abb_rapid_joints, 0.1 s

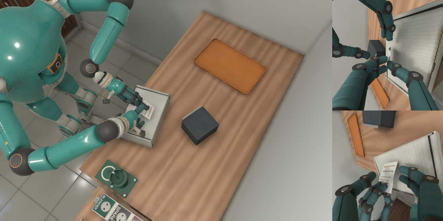R joints 99 59 -51 83 -72 67 -33, 621 -62 953, 14 68 -72, -19 -70 -69, 50, tips 0 -34 146, 12 32 147, -12 33 147. L joints 132 40 -93 112 -128 83 -72, 576 -23 948, 78 -1 -62, -62 -1 -78, 0, tips 0 5 145, 12 -7 147, -12 -7 146. Torso joints 375. Base. Camera 889 -422 1904, -18 39 -90, 92 40 -1
T_ROB_R: MoveAbsJ [98.5,58.6,-51.2,83.3,-71.5,66.8,-32.9], vmax, fine, tool0;
T_ROB_R: g_MoveTo 49.7;
T_ROB_R: Set_thumb [0.0,-34.1,145.6];
T_ROB_R: Set_index [11.5,32.5,146.9];
T_ROB_R: Set_middle [-11.5,33.0,146.9];
T_ROB_L: MoveAbsJ [132.2,40.2,-92.9,111.9,-128.2,83.4,-71.5], vmax, fine, tool0;
T_ROB_L: g_MoveTo 0.0;
T_ROB_L: Set_thumb [0.0,5.4,144.9];
T_ROB_L: Set_index [11.5,-7.0,146.5];
T_ROB_L: Set_middle [-11.5,-7.2,146.0];
Set_torso [374.9];
Set_base [0.0,0.0,0.0];

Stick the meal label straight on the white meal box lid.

T_ROB_R: MoveAbsJ [99.0,54.3,-53.0,81.9,-74.4,64.3,-31.2], vmax, fine, tool0;
T_ROB_R: Set_thumb [0.0,-34.3,145.5];
T_ROB_R: Set_index [11.5,32.8,146.9];
T_ROB_R: Set_middle [-11.5,33.3,146.9];
T_ROB_L: MoveAbsJ [130.8,39.4,-93.8,112.7,-130.1,83.7,-69.9], vmax, fine, tool0;
T_ROB_L: Set_thumb [0.0,-5.6,139.4];
T_ROB_L: Set_index [11.5,2.6,142.6];
T_ROB_L: Set_middle [-11.5,0.6,142.5];
Set_base [0.0,-0.1,0.0];
